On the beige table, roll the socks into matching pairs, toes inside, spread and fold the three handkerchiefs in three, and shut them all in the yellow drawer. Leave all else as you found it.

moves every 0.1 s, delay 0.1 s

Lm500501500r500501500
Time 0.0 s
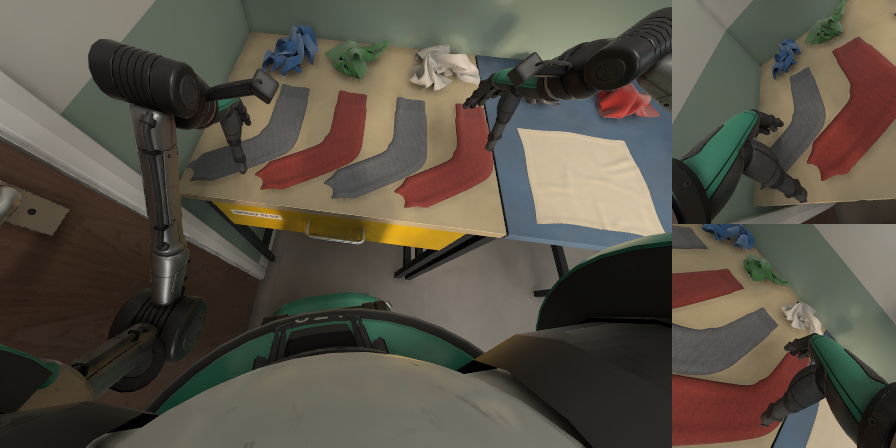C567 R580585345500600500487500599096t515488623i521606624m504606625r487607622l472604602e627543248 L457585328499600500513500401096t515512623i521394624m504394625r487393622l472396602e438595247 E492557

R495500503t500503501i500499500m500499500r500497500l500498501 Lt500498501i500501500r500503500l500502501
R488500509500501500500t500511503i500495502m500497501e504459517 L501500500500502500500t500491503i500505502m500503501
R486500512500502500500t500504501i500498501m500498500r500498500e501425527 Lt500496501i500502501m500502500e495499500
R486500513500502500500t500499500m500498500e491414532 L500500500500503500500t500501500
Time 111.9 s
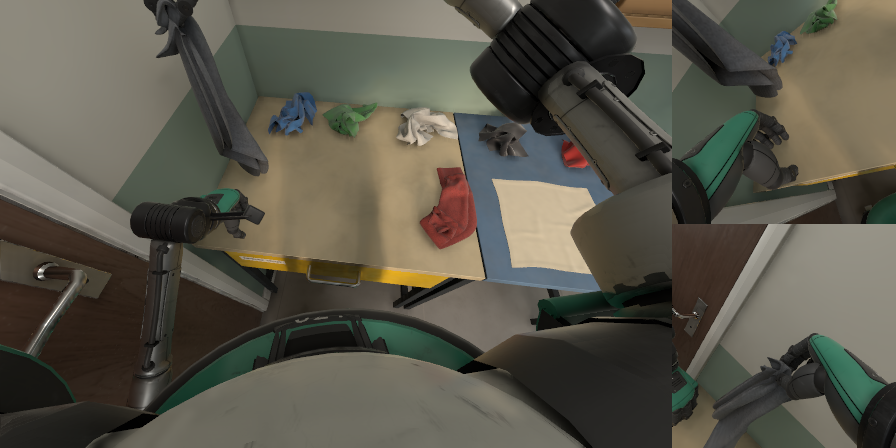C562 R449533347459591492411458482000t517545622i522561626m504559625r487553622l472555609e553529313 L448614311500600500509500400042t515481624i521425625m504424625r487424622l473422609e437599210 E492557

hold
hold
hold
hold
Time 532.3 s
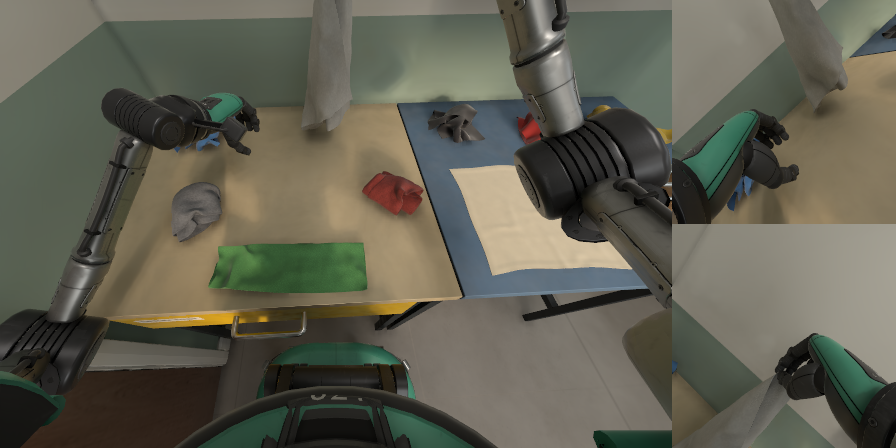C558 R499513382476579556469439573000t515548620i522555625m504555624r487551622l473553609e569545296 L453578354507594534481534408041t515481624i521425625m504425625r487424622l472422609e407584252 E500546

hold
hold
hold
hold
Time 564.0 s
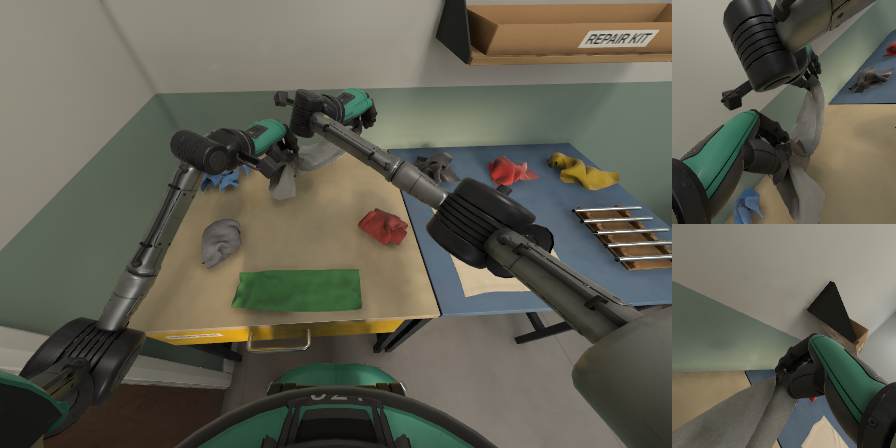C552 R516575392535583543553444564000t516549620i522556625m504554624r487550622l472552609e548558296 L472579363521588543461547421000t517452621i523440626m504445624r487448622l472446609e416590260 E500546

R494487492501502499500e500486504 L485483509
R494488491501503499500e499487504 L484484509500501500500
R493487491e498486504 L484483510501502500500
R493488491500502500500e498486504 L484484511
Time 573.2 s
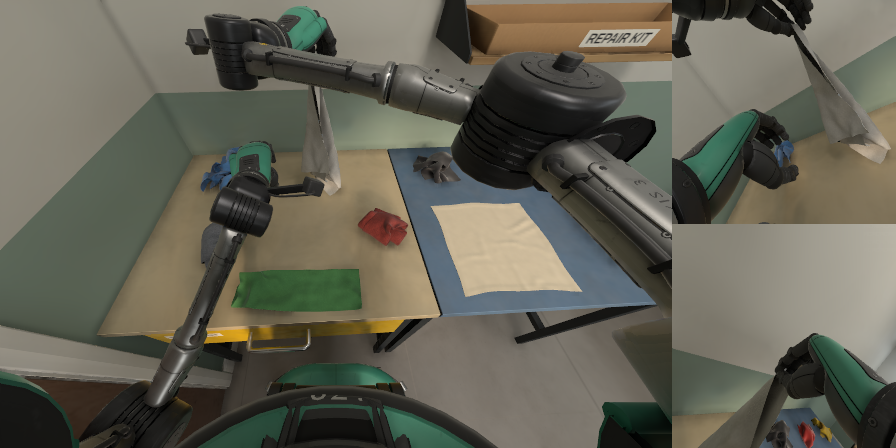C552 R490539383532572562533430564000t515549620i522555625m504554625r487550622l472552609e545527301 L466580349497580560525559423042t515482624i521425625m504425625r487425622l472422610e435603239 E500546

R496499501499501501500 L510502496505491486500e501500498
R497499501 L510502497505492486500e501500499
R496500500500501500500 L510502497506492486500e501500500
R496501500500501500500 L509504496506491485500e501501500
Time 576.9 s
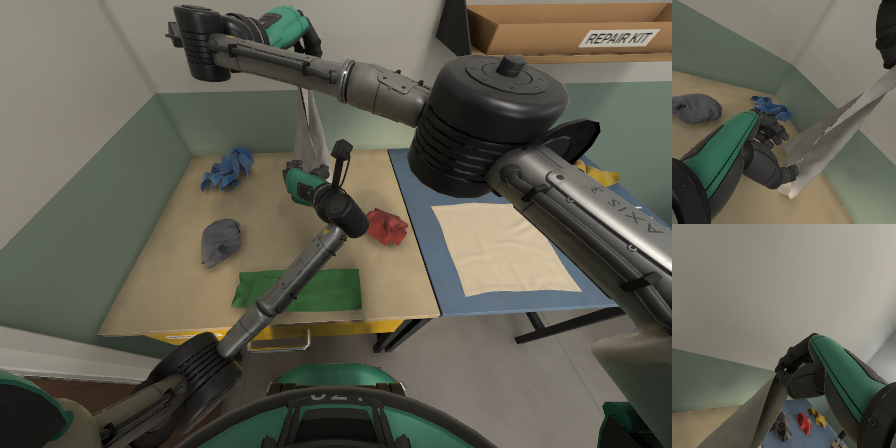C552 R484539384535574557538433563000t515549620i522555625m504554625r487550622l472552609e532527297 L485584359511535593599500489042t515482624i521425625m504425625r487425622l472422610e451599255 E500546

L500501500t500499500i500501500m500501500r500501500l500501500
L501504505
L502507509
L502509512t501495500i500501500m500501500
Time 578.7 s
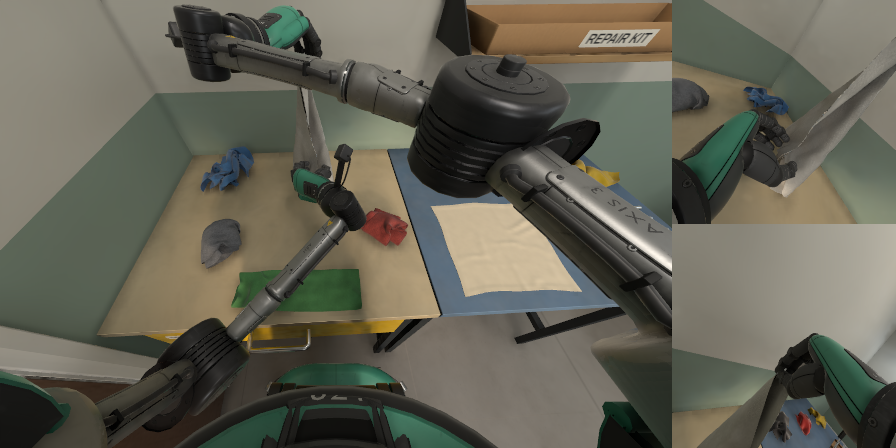C552 R484539384535574557538433563000t515549620i522555625m504554625r487550622l472552609e532527297 L486593369511535593599500488031t515475624i521429625m504429625r488429622l472427610e453597259 E500546

Lt500499500i500501500m500501500r500501500l500501500
Lt500503500m500501500
L500500500t499504501m500499501r500503500l500503500
Lt500496500i500502500m500501500
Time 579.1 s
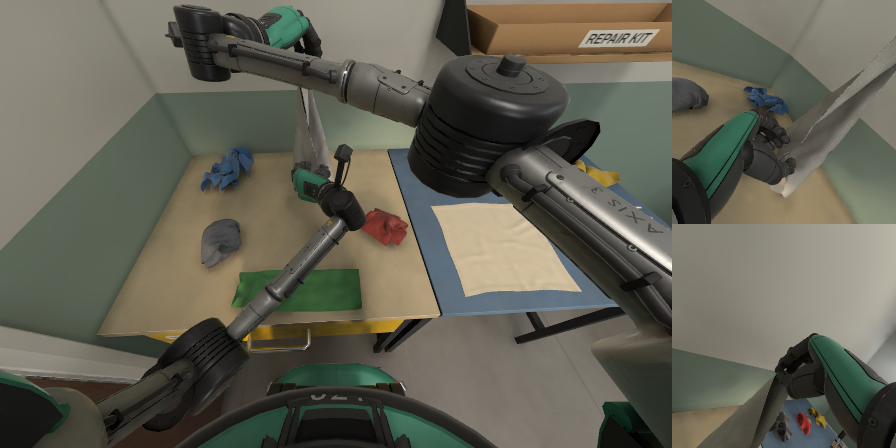C552 R484539384535574557538433563000t515549620i522555625m504554625r487550622l472552609e532527297 L486593370511535593599500488026t515472624i521432625m504431625r488430622l472428610e453597260 E500546

Lt500500501i500501500m500502500
Lt500496499i500502499
Lt501490497i500506499m500504499r500502500l500502500
Lt500499500i500499500m501500500
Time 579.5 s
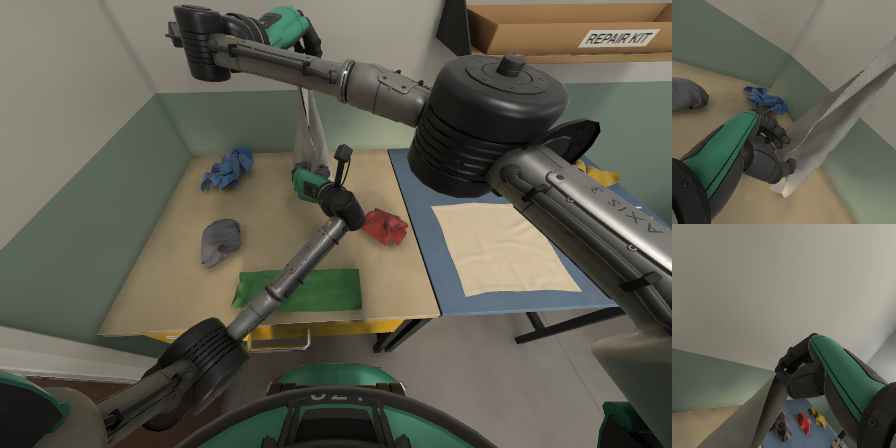C552 R484539384535574557538433563000t515549620i522555625m504554625r487550622l472552609e532527297 L486593370511535593599500488024t515472624i521433625m504432625r488433622l472430610e453597260 E500546

Lt500496499i500501500m500501499
Lt499506502i500499501m500501501
Lt500502500i500499500m499500500r500502500l500502500
Lt501493498i500504499m500502499
Lt500501500i500501500m500501500
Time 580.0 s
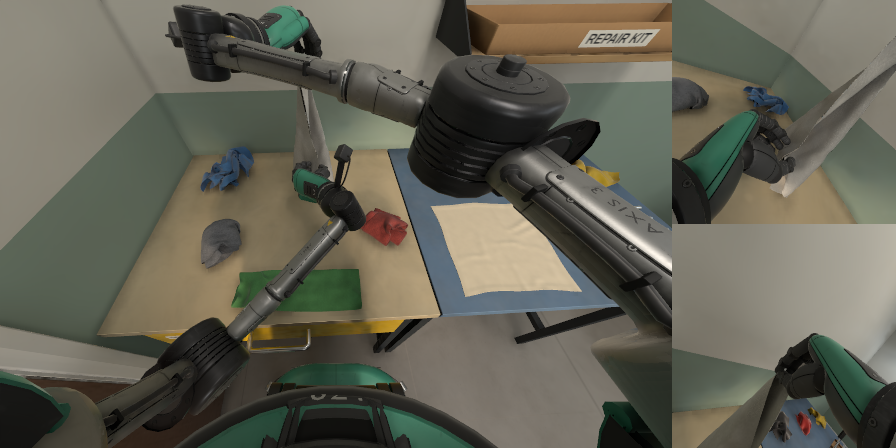C552 R484539384535574557538433563000t515549620i522555625m504554625r487550622l472552609e532527297 L486593370511535593599500488020t515469624i521434625m504434625r488435622l472433610e453597260 E500546

Lt501493499i500504500m500502500
Lt501487496i500507498m500504499
Lt499504501i500500501m500501500
Lt499505502i500499501r500504500l500504500
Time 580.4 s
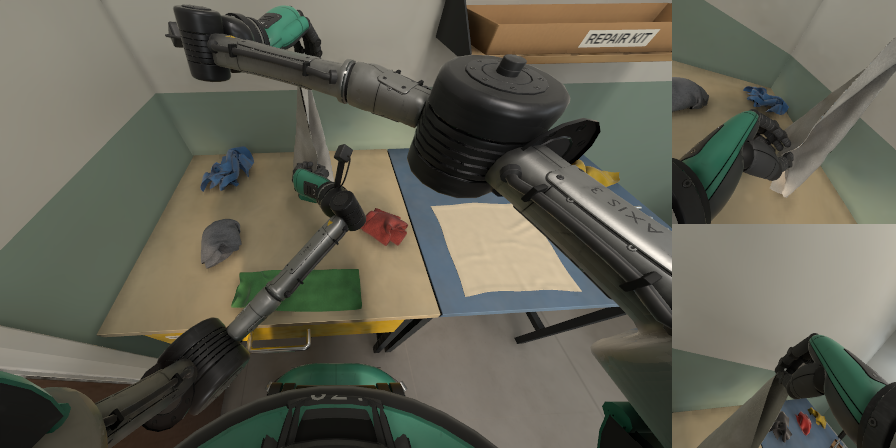C552 R484539384535574557538433563000t515549620i522555625m504554625r487550622l472552609e532527297 L486593370511535593599500488004t516458621i521441624m504438624r488436622l472434610e453597260 E500546

Lt500498500i500502500m500502500r500505500l500505500
Lt502482494i500510497m500505499l500505500
Lt500504501i500500501m500501500r500499500l500499500
Lt499506502i500497501r500502500l500502500
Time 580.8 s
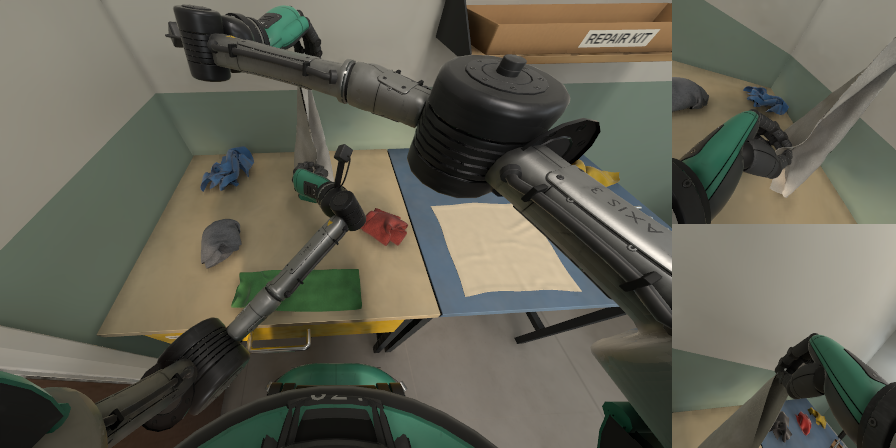C552 R484539384535574557538433563000t515549620i522555625m504554625r487550622l472552609e532527297 L486593370511535593599500488000t516456621i521443624m504440624r488441622l472439610e453597260 E500546

Lt500500501i500501500m500500501r500503500l500503500
Lt501486495i500508497m500503499
Lt500502501i500500501m500501500r500499500l500500499
Lt500504502i500498501r500501500l500501500
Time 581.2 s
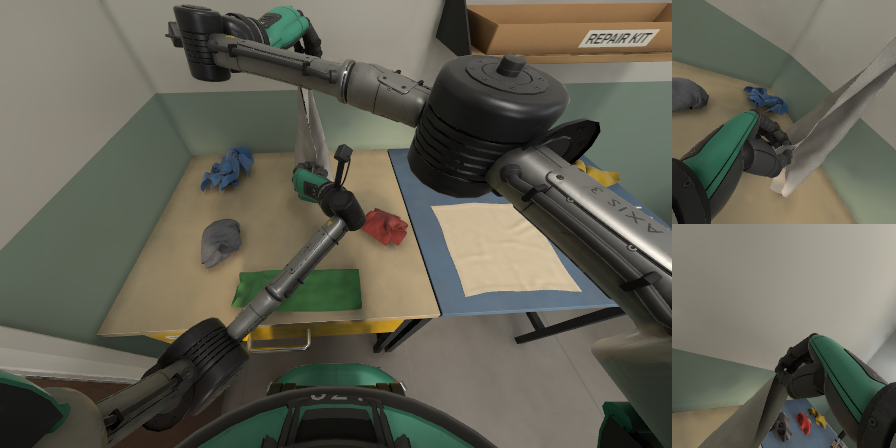C552 R484539384535574557538433563000t515549620i522555625m504554625r487550622l472552609e532527297 L486593370511535593599500488000t516456622i521443624m504441624r488443622l472441610e453597260 E500546

Lt501496499i500503499m500501500r500502500
Lt502484494i500509497m500504499l500502500
Lt501487495i500507498r500502500l500502500
Lt501486494i499508497m500504499
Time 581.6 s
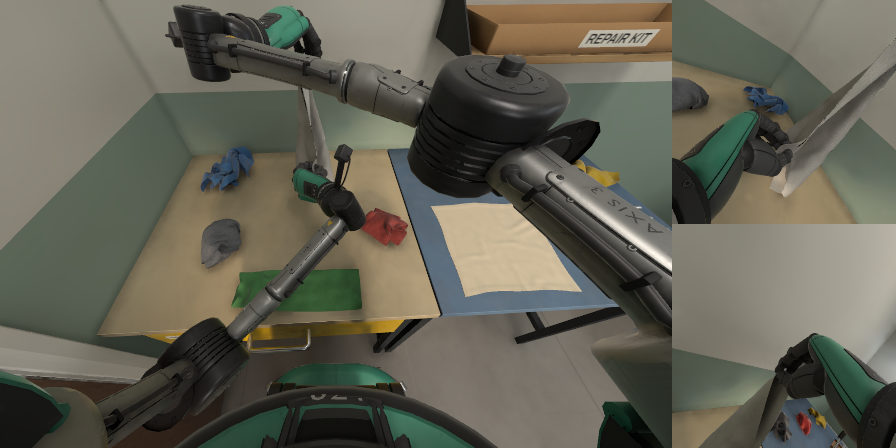C552 R484539384535574557538433563000t515549620i522555625m504554625r487550622l472552609e532527297 L486593370511535593599500488000t516456622i521443624m504442624r488445622l472442609e453597260 E500546

Lr500501500l500502500
Lt502481491i499513495m501504499r500501500
Lt503479489i499514494m501504498r500501500
Li499515494m500504498r500501500
Lm500504498r500501500
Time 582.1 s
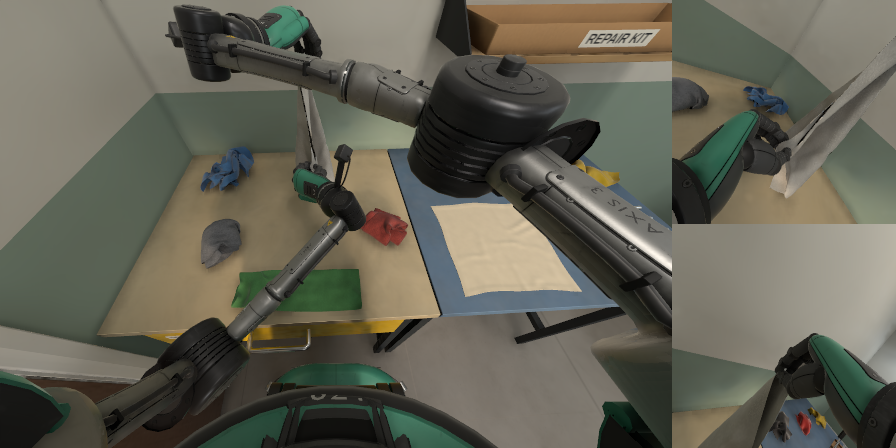C552 R484539384535574557538433563000t515549620i522555625m504554625r487550622l472552609e532527297 L486593370511535593599500488000t516453621i521443625m504445623r488446622l472444609e453597260 E500546

hold
Lt503480490l500501500
Li499516494
hold
Lt503480489m500505498r500501500
Li499517493
hold
Lt503480489l500501500
R501500499 L498498498499500500500
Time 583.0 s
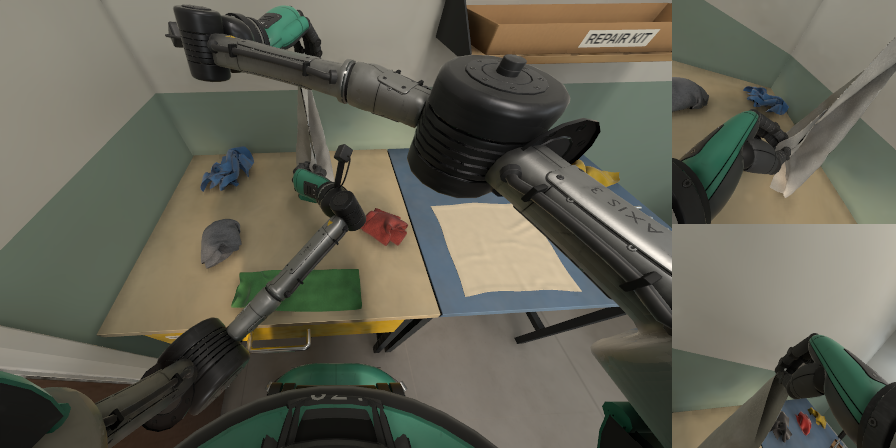C552 R484539384535574557538433563000t515549620i522555625m504554625r487550622l472552609e532527297 L486593370511535593599500488000t516452621i521442625m504446623r488448622l472445609e453597260 E500546

R502501499500499500500 L493496495497501501500
R503502499500498500500 L489494492496502501500
R503502499500498500500 L488494491496502501500e485502497
R503502498500498500500 L488493492496502501500e479500502
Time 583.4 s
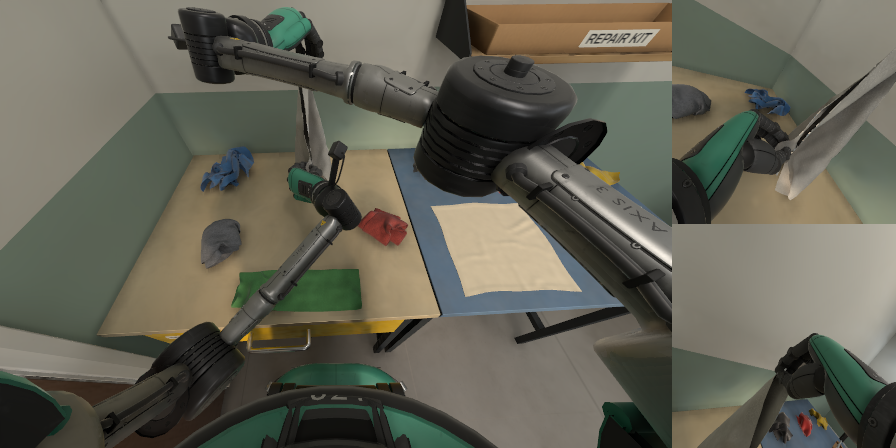C552 R485540384534574558537433564000t515549620i522555625m504554625r487550622l472552609e534527298 L483592367513539591599500486000t516452621i521442625m504446623r488448622l472446609e451598258 E500546

R504502499500497500500 L488493492495502501500e476498506
R504502499 L488493492495503501500e475497507
R504502499500498500500 L489494492495503501500e478497504
R503502498500498500500 L488494492495502500500e481496503
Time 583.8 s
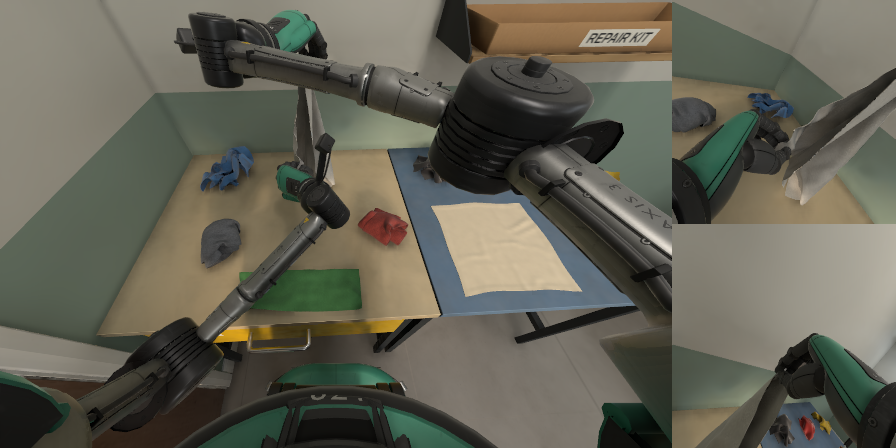C552 R487541383532574559535433565000t515549620i522555625m504554625r487550622l472552609e539528299 L479589364515545588598501482000t516452621i521442625m504446623r488448622l472446609e442597260 E500546

R503501499500497500500 L488493491495502500500e483496502
R502501499 L491494493496502501500
hold
L499500499
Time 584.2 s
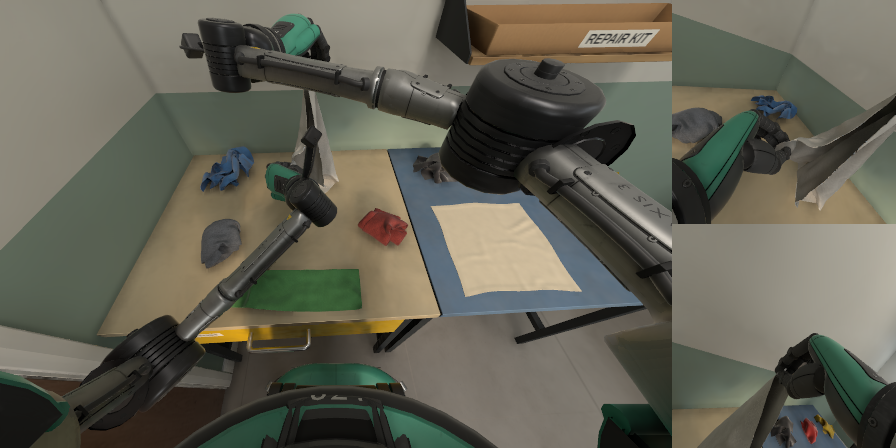C552 R488542383530574560533433566000t515549620i522555625m504554625r487550622l472552609e542528300 L475587361518550585598500479000t516452621i521442625m504447623r488448622l472446609e435596260 E500546

hold
hold
L500499500
hold
